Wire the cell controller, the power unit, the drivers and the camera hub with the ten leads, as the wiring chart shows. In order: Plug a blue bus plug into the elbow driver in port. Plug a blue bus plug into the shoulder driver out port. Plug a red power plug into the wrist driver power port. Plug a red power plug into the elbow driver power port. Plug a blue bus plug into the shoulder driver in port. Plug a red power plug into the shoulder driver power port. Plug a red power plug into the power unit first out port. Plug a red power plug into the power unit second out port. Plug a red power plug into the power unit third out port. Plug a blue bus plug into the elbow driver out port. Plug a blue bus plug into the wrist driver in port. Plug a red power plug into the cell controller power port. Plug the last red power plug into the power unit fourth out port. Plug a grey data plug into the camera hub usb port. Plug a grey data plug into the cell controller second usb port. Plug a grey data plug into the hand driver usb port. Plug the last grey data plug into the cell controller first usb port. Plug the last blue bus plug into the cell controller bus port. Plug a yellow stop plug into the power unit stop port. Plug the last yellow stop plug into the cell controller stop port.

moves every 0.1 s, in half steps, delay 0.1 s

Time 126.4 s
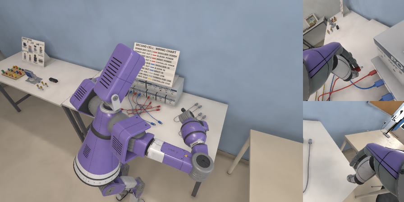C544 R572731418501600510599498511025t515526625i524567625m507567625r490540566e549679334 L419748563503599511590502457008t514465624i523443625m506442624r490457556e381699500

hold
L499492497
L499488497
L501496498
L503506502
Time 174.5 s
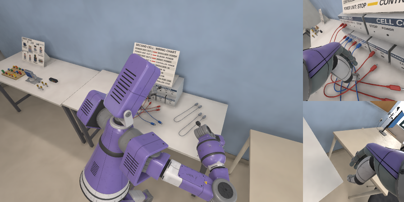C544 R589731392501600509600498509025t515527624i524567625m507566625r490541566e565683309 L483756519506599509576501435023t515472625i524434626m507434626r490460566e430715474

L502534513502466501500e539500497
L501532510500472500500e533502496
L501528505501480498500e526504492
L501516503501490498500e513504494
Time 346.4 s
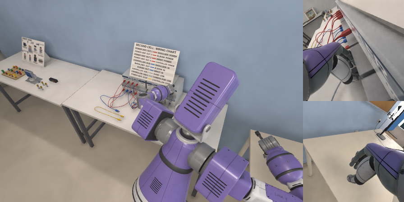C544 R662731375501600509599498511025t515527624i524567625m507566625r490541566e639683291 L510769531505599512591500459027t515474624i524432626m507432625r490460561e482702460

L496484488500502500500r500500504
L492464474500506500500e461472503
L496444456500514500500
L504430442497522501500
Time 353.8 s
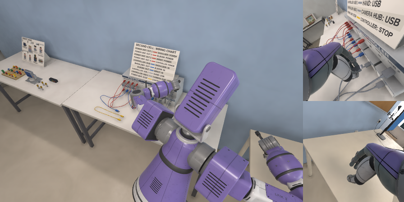C544 R662731375501600509599498511025t515527624i524567625m507566625r490541566e639683291 L517746517504599511589501455012t515466624i524439625m506439625r490457556e475696460

hold
L500500500500498500500
hold
hold
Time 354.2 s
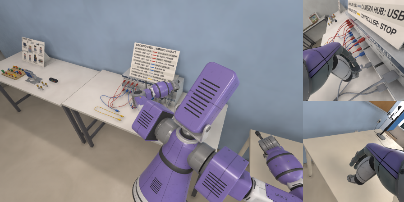C544 R662731375501600509599498511025t515527624i524567625m507566625r490541566e639683291 L516748518503599510590502457012t515466624i524439625m506439625r490457556e475696460

L513500524503500499500
L523500547504500498500e539502512
L524500549
L519498542
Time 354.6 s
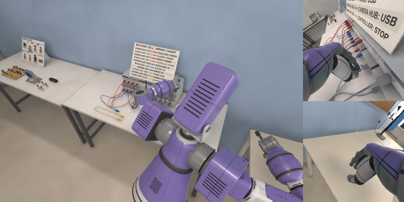C544 R662731375501600509599498511025t515527624i524567625m507566625r490541566e639683291 L519748524504599512591502458012t515466624i524439625m506439625r490457556e482697462

L515500530
L510500522503500499500
L508500518
L509500517
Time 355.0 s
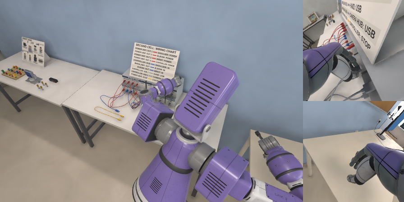C544 R662731375501600509599498511025t515527624i524567625m507566625r490541566e639683291 L522748530504599512591501458012t515466624i524439625m506439625r490457556e487697463

hold
L502500504
hold
hold
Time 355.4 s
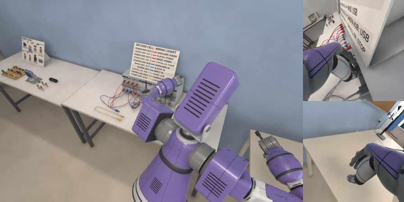C544 R662731375501600509599498511025t515527624i524567625m507566625r490541566e639683291 L523748532504599512591502458011t514466624i524439625m506439625r490457556e489697463

Lt503476491i498512496m499513494
Lt504471487i497515494m499516492
L503500502t504470486i497516494
L506500506t505469486m499517492
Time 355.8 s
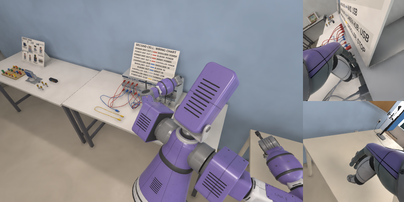C544 R662731375501600509599498511025t515527624i524567625m507566625r490541566e639683291 L523748532504599512591502458011t514465624i523440625m506439625r490457556e489697463

L508500510
L510498511
L512498512
L512500512
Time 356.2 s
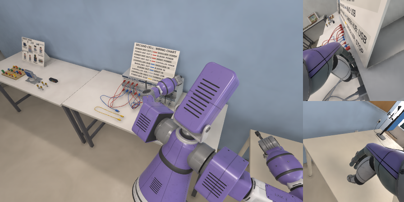C544 R662731374501600510599498511025t515527624i524567625m507566625r490541566e639683291 L523748533503599512591502458011t513465624i522440625m506439625r490457556e491697464

L514500511
L515500506
L514500504t506471487m500516492
L516500505
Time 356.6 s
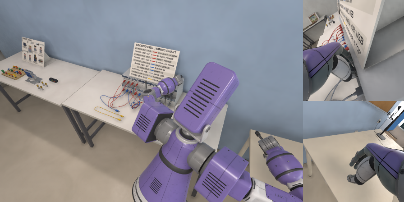C544 R662731375501600510599498511025t515527624i524567625m507566625r490541566e639683291 L524748533503599512591502458011t513465624i522439626m506439625r490457556e492697464

L516500505
hold
L516500505t506473488
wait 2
L508500502
L500502500
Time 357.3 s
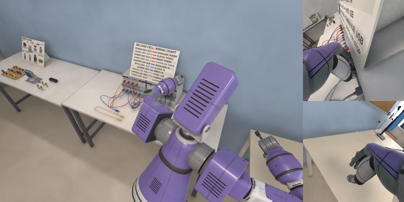C544 R662731375501600510599498511025t515527624i524567625m507566625r490541566e639683291 L524748533503599512591503459011t513465624i522439626m507439625r490457556e492697464

L498502496
L498502496
hold
hold
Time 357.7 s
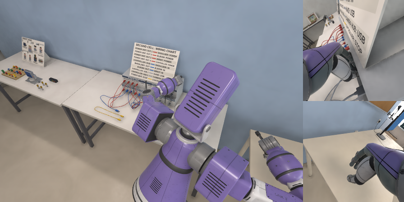C544 R662731375501600509599498511025t515527624i524567625m507566625r490541566e639683291 L523748533504599513590502457011t515465624i523439626m507439625r490457556e490697463

Lt503479492i499512496m498512495
Lt501493498i500504499m499504499
Lt500501500i500499500m500499500
Lt500501500i499499500
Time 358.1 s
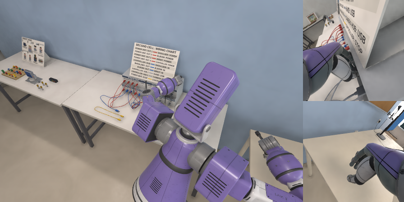C544 R662731375501600509599498511025t515527624i524567625m507566625r490541566e639683291 L523748533504599513590502457013t515467624i523438626m507438626r490457556e490697463

Lt500501500i499498500m501498500
Lt500502500i499498500m500498500
Lt500506500i500494500m500495500r500501502
Lt500507500i501495500m499495500r500501505
L500498500t500505500m499497500r500501505
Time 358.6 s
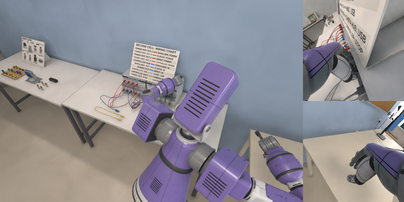C544 R662731375501600509599498511025t515527624i524567625m507566625r490541566e639683291 L523748533504599512591502458022t515471624i522434626m507434625r490458557e490698463

Lr500501505
L499496497r500501505
L493482489500504500500r500501505
L487464478500508500500i500501500
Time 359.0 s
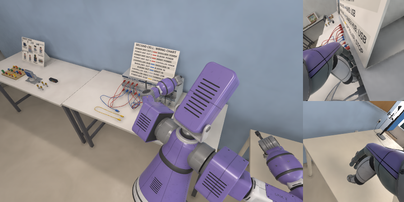C544 R662731375501600509599498511025t515527624i524567625m507566625r490541566e639683291 L523747532504599512590502457027t515474624i523432626m506432626r490459564e488697463

L479448473498520499500
L475440476498530499500
L474444485500536500500
L477452496500536500500
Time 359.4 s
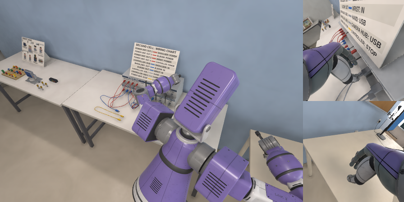C544 R662731375501600510599498511025t515527624i524567625m507566625r490541566e639683291 L519736527506599512582502443027t515474624i523432626m506432626r490459566e474691461

L478462506497536501500
L478468513497536501500
L476476516500536500500
L476480521500536500500
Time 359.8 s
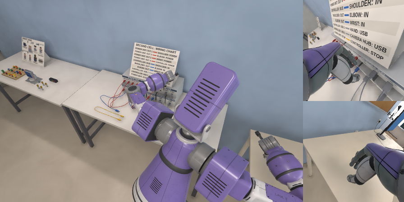C544 R662731375501600509599498511025t515527624i524567625m507566625r490541566e639683291 L514729529508599509564502423027t515474624i523433626m506432626r490459566e464684459

L474486524500536500500
L472492523498536499500
L471500522500536500500
L469504521500536500500
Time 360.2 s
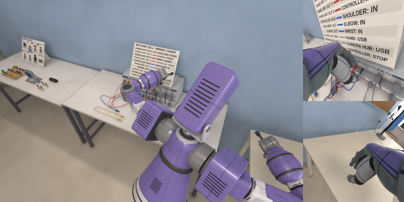C544 R662731375501600509599498511025t515527624i524567625m507566625r490541566e639683291 L509726533510599506541501409027t515474624i523433626m506432626r490459566e457678455

L466512517500536500500
L463516515501538498500
L462522510501536498500
L460526504500536500500
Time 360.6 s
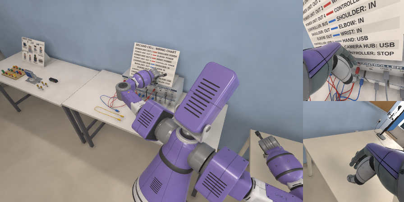C544 R662731375501600510599498511025t515527624i524567625m507566625r490541566e639683291 L501729537512599503514501401027t515474624i523433626m506432626r490459566e451672451

L456532499500536500500
L454536496500536500500
L454538491500536500500
L456540488500536500500
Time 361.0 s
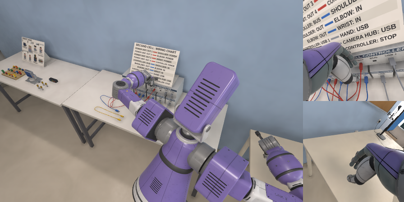C544 R662731375501600510599498511025t515527624i524567625m507566625r490541566e639683291 L492736536512599500488501401027t515474624i523433626m506432626r490459566e448667449

L455542485500536500500
L456544481500536500500
L457544479500536500500
L458542480500536500500
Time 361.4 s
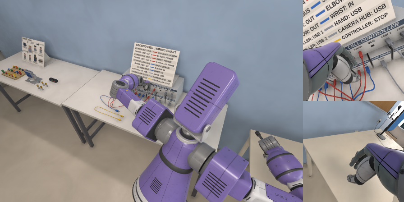C544 R662731375501600510599498511025t515527624i524567625m507566625r490541566e639683291 L482745532511599497462501407027t515474624i523433626m506432626r490459566e447667448

L463542480500538500500
L469538482500538500500
L474534485500538500500
L479530485500536500500
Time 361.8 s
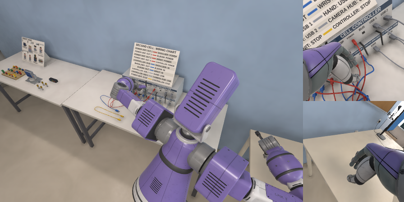C544 R662731375501600510599498511025t515527624i524567625m507566625r490541566e639683291 L475754528509599494439501421027t515474624i523433626m506432626r490459566e449673449

L486526489500530500500
L490518494500520500500
L495510497500510500500
hold
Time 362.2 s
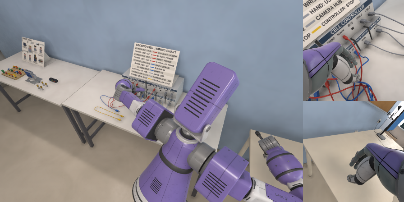C544 R662731375501600509599498511025t515527624i524567625m507566625r490541566e639683291 L472758526509599492425501434027t515474624i523433626m506432626r490459566e452678451

hold
hold
B501501504
B504505516
B507511534
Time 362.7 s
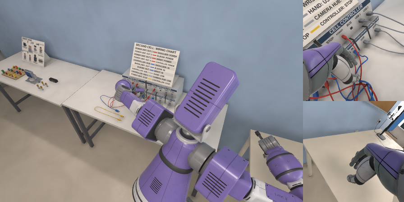C544 R662731376501600510599498511025t515527624i524567625m507566625r490541566e640683294 L470758526508599492425501434027t515474624i523433626m506432626r490459566e450678451

B511517550
B513520561
B515522567
B514522566
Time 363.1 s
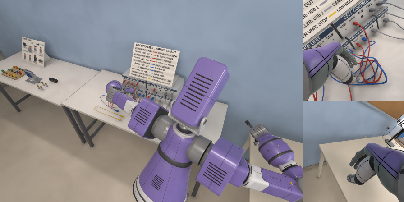C544 R654731406499600509596498527025t515527624i524567625m507566625r490541566e645683324 L441759524509599494436501423027t515474624i523433626m506432626r490459566e431678446

B513520561
B511516550
B508512536
B504506518
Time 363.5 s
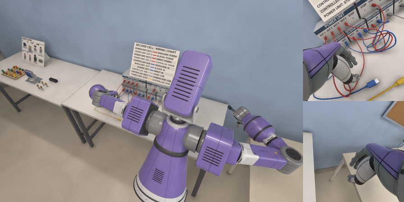C544 R640731436498600509591498542025t515527624i524567625m507566625r490541566e646683351 L410759517511599495450501413027t515474624i523433626m506432626r490459566e416678439

hold
hold
hold
hold
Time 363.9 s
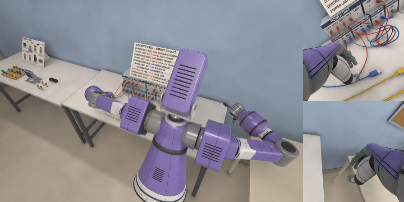C544 R639731438498600509590498544025t515527624i524567625m507566625r490541566e645683352 L408758515511599496452501413027t515474624i523433626m506432626r490459566e415678439

hold
L504504498
L509506493
L511510490500502500500
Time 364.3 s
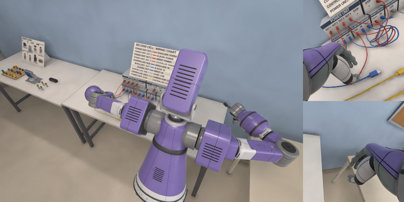C544 R639731438498600509590498544025t515527624i524567625m507566625r490541566e645683352 L408759515511599496452501413027t515474624i523433626m506432626r490459566e414678438

L510510492
L509508493
L510508492
L510510492500502500500
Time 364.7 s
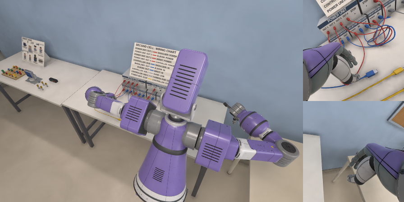C544 R639731439498600509590498544025t515527624i524567625m507566625r490541566e645683352 L410761514510599496451501413027t515474624i523433626m506432626r490459566e414677437

L511516493
L513530489500502500500e499514497
L516542484e496526488
L516550484503502499500e497540486
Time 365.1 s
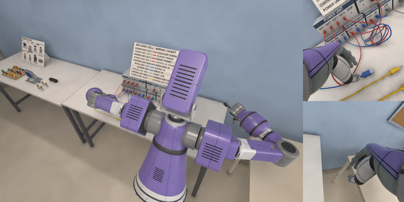C544 R639731439498600509590498544025t515527624i524567625m507566625r490541566e645683352 L413766512510599495449500414027t515474624i523433626m506432626r490459566e414679437

L513562487
L507560488
L501530494
hold
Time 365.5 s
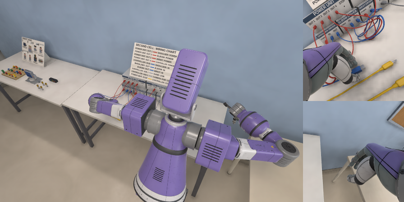C544 R638731438498600509590498544025t515527624i524567625m507566625r490541566e645683352 L415776510510599496449502414026t515474624i523433626m506433625r490459566e414687435

Lm500499500
hold
Lm500499500
Lm500499501
Lt500495500i500507499m500504500
Lt500490500m500510500
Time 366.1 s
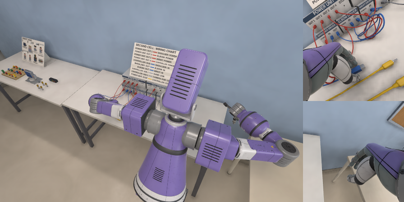C544 R639731438498600509590498544025t515527624i524567625m507566625r490541566e645683352 L415776510510599496449502414025t515474624i523434626m506433625r490459566e414687435

Lt500489500m500511500
Lt500496500i500504500m500504500
Lt500502500i500504500m500498500
Lt500495498i500501499m500502499
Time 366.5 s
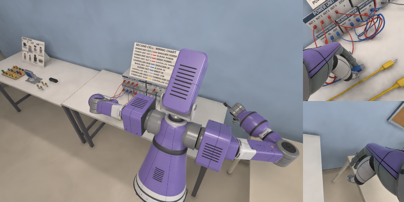C544 R639731438498600509590498544025t515527624i524567625m507566625r490541566e645683352 L415776510510599496449502414013t515468625i524440625m507440625r490459566e414687435

Lt501486496i499504498m499506498r500500498
Lt502478492i499507497m499511496r500500497
Lt502478492i498509497m499511496
Lr500500497
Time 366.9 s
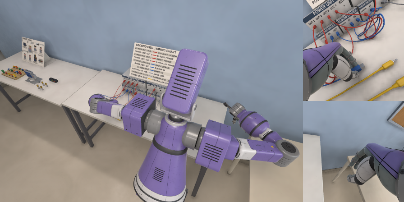C544 R639731438498600509590498544025t515527624i524567625m507566625r490541566e645683352 L415776510510599496449502414010t515465624i524440625m506440625r490459563e414687435

Lt502481493r500500497
hold
Lr500500497
hold
hold
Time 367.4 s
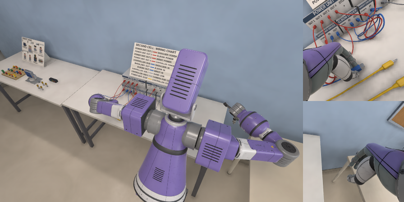C544 R639731438498600509590498544025t515527624i524567625m507566625r490541566e645683352 L415776510510599496449502414010t516465624i523440625m506441625r490459559e414687435

L499492502r500499497
L503478507499500497500
L522450522495500492500e497486501
L542430539493500489500t501480493r500499499e502492508
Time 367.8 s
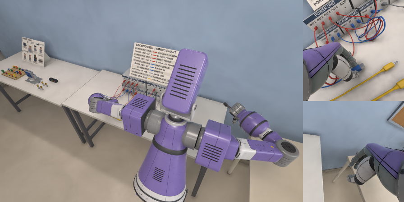C544 R638731439498600509590498544025t515527624i524567625m507566625r490541566e645683352 L417771512513599495449502414010t516465624i523440625m506441625r490458556e414685435

L556426550492500486500
L566430558491500483500
L571444556489500484500
L574446556490500485500
